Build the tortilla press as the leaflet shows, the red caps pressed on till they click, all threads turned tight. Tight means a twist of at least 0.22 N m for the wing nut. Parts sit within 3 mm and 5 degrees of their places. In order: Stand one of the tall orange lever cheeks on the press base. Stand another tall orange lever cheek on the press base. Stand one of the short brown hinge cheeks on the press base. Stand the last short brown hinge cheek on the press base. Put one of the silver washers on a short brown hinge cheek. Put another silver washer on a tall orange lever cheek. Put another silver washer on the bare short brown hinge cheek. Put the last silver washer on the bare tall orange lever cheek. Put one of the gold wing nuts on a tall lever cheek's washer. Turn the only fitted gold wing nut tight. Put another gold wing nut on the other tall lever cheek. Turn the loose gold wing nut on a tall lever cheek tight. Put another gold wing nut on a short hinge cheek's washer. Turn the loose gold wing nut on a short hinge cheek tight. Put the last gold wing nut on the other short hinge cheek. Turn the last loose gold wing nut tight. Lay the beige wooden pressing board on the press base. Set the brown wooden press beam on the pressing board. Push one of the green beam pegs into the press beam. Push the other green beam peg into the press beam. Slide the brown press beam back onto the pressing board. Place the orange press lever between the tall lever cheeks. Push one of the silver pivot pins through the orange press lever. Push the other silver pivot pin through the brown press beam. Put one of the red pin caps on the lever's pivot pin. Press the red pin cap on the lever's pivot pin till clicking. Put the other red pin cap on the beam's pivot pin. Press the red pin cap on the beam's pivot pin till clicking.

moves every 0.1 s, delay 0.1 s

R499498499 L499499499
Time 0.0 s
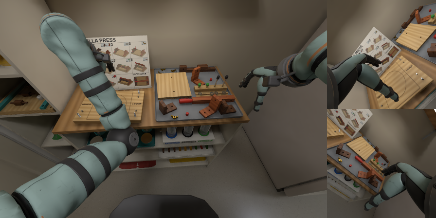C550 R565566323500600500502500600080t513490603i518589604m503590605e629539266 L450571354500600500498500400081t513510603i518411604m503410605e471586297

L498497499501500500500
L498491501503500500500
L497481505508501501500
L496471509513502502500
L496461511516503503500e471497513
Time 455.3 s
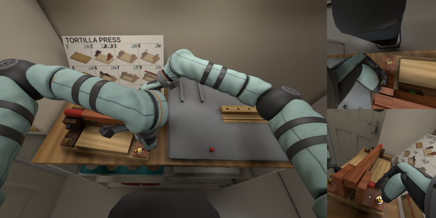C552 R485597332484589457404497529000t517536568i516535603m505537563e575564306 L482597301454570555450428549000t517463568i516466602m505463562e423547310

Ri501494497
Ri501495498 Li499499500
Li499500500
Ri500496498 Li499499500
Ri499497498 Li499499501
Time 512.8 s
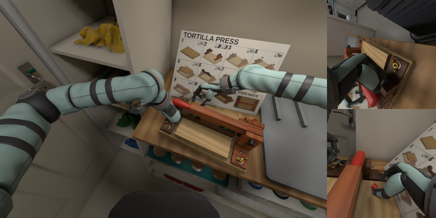C552 R538604343459587473445500583016t512520605i513559605m506537562e617550284 L509604324503586550422470555000t517463568i515461604m505463562e420566306

R500499499499509503500 Li500499500
R499498499500503501500
R499499499 Li499500500
Li499498501
R499500499
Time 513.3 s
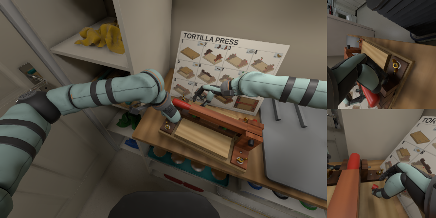C552 R538605344452585477456500590016t512520605i513559605m506537562e619547282 L509604324503586550422470555000t517463568i515461604m505463562e420566306

R499505499 Li500499500
R499509499500501500500
R499510499
R499508499 Li499498501
R500504499 Li499497501
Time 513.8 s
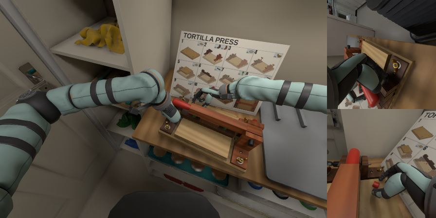C552 R538609343452585477457500590016t512520605i513559605m506537562e618549283 L509604324503586550422470555000t517463568i515460604m505463562e420566306

Li499498500
R499499499 Li500499500
Li499498500
hold
Li499498500
Rt500503500i500498500
Rt500509500i500492500
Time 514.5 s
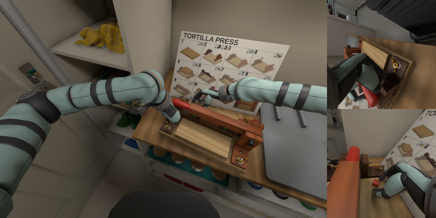C552 R538610343452585477457500590016t513520605i513559605m506537562e618550283 L509604324503586550422470555000t517463568i515461604m505463562e420566306

Rt500505500i500494500 Li499497501
Rt500506499i500495499m500500499
Rt500511497i501490497m500500497
Rt501512496i502489496
Rt501509498i501492498m500500497
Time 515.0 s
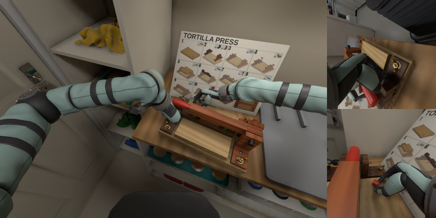C552 R538610343452585477457500590004t513528604i513552605m506537560e618550283 L509604324503586550422470555000t517463568i514460605m505463562e420566306

Rm500500497
Rt500504499i500496499
Rm500500497
hold
R499496500
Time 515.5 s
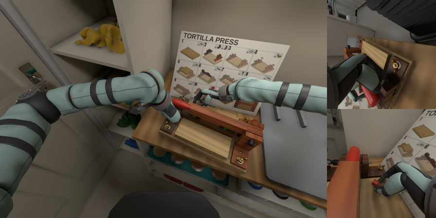C552 R538610343452585477457500590004t513528604i513552605m506537556e618550283 L509604324503586550422470555000t517463568i514460605m505463562e420566306

R497485501500497500500
R495476504500493500500
R488482512500483499500
R480492520500472499500
R476497523500468500500t500506499i501494499
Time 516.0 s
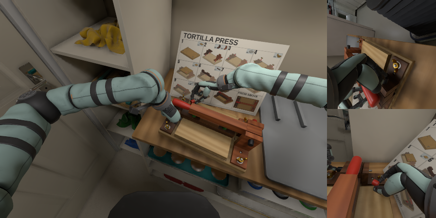C552 R534603348458585468440500580004t513528604i513552605m506537555e615551287 L509604325503586551422470555000t517463568i514459605m505463562e420566307

R476498521500469501500t500507498i501493498m500501499
R479501509501476500500t500509497i501492497m500501498e456517525
R484505498501485500500t501510497i502490497e472516512 Li499499500
R492504496500493500500t500508498i501492498e485510505
Rt500504499i501496499
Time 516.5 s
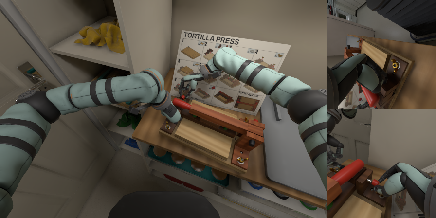C552 R524604353475585453411499546003t513528604i513551605m506538553e593562301 L509604324503586550422471555000t517463568i514460605m505463562e420566306

Li499498501
Rm500500501
hold
R499499499500498500500
R499499499500497500500 Li499499500
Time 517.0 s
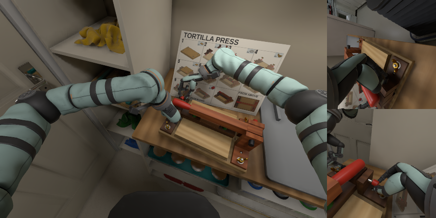C552 R524605353476585453411500545004t513528604i513552605m506538554e592562301 L509604324503586550422470555000t517463568i514460605m505463562e420566306

R499499500499497500500e490507503
R500500499499497500500e490509502
R499500498 Li499497501
R499499497500499500500
R498499495
